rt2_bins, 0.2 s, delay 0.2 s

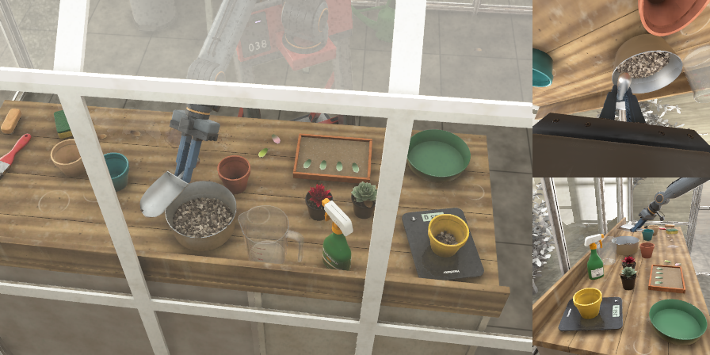R 551 -580 142, 44 -48 -76, 84 53 15, 17. Camera 1729 -769 1522, -60 22 -77, 38 92 -4

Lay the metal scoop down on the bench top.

0 122 96 119 124 136 142 255
